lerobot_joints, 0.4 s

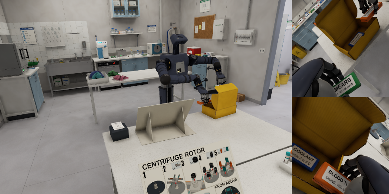R joints 76 36 -91 114 37 -87 93, 535 -113 120, 4 -1 -100, 98 -21 4, 41, tips 15 21 124, 21 77 125, 4 78 125, -13 77 122, -28 76 109. L joints 49 80 -55 133 66 -54 25, 430 250 173, 3 -2 -100, -86 51 -3, 32, tips 15 -25 124, 21 -71 125, 4 -71 125, -13 -72 121, -27 -69 109. Torso joints 724. Base. Camera 1486 -1397 726, -78 53 -34, 58 82 -5
{"right_j1.pos": 76.4, "right_j2.pos": 36.0, "right_j3.pos": -91.4, "right_j4.pos": 113.7, "right_j5.pos": 37.0, "right_j6.pos": -87.1, "right_j7.pos": 92.9, "right_grip.pos": 43, "right_thumb_x.pos": 15.5, "right_thumb_y.pos": 21.5, "right_thumb_z.pos": 124.3, "right_index_x.pos": 20.6, "right_index_y.pos": 77.1, "right_index_z.pos": 125.4, "right_middle_x.pos": 3.7, "right_middle_y.pos": 77.6, "right_middle_z.pos": 125.2, "right_ring_x.pos": -12.5, "right_ring_y.pos": 77.4, "right_ring_z.pos": 122.0, "right_little_x.pos": -27.8, "right_little_y.pos": 76.2, "right_little_z.pos": 109.2, "left_j1.pos": 49.3, "left_j2.pos": 80.3, "left_j3.pos": -55.2, "left_j4.pos": 133.4, "left_j5.pos": 66.0, "left_j6.pos": -54.4, "left_j7.pos": 25.5, "left_grip.pos": 33, "left_thumb_x.pos": 15.3, "left_thumb_y.pos": -24.6, "left_thumb_z.pos": 124.2, "left_index_x.pos": 20.6, "left_index_y.pos": -71.3, "left_index_z.pos": 125.0, "left_middle_x.pos": 3.9, "left_middle_y.pos": -71.4, "left_middle_z.pos": 124.9, "left_ring_x.pos": -12.6, "left_ring_y.pos": -71.6, "left_ring_z.pos": 121.4, "left_little_x.pos": -27.4, "left_little_y.pos": -69.0, "left_little_z.pos": 109.1, "t1.pos": 723.9, "forward.pos": 0.0, "left.pos": 0.0, "turn_left.pos": 0.0}

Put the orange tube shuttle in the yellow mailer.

{"right_j1.pos": 77.2, "right_j2.pos": 19.4, "right_j3.pos": -90.6, "right_j4.pos": 96.2, "right_j5.pos": 38.2, "right_j6.pos": -85.8, "right_j7.pos": 90.1, "right_grip.pos": 27, "right_thumb_x.pos": 15.0, "right_thumb_y.pos": 41.0, "right_thumb_z.pos": 119.3, "right_index_x.pos": 20.1, "right_index_y.pos": 64.8, "right_index_z.pos": 123.5, "right_middle_x.pos": 3.9, "right_middle_y.pos": 72.5, "right_middle_z.pos": 124.2, "right_ring_x.pos": -12.0, "right_ring_y.pos": 75.3, "right_ring_z.pos": 121.2, "right_little_x.pos": -27.6, "right_little_y.pos": 75.8, "right_little_z.pos": 109.2, "left_j1.pos": 49.3, "left_j2.pos": 80.3, "left_j3.pos": -55.2, "left_j4.pos": 133.4, "left_j5.pos": 66.0, "left_j6.pos": -54.4, "left_j7.pos": 25.5, "left_grip.pos": 18, "left_thumb_x.pos": 15.8, "left_thumb_y.pos": -35.4, "left_thumb_z.pos": 122.1, "left_index_x.pos": 20.7, "left_index_y.pos": -65.3, "left_index_z.pos": 124.1, "left_middle_x.pos": 3.2, "left_middle_y.pos": -67.4, "left_middle_z.pos": 123.6, "left_ring_x.pos": -12.4, "left_ring_y.pos": -70.4, "left_ring_z.pos": 121.1, "left_little_x.pos": -27.4, "left_little_y.pos": -69.7, "left_little_z.pos": 109.0, "t1.pos": 724.0, "forward.pos": 0.0, "left.pos": 0.0, "turn_left.pos": 0.0}
